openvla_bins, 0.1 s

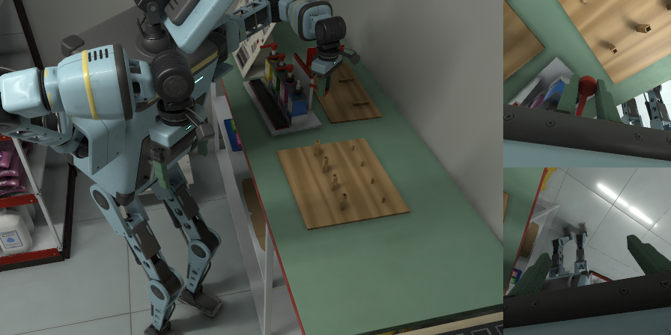R -136 -4 999, 1 75 67, -56 56 -62, 110. L 231 -246 1577, 1 74 67, -59 55 -59, 24. Base. Camera 1091, 0 -75 -67

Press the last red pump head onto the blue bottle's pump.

128 128 128 128 128 128 255 116 114 143 128 98 102 3 128 128 128
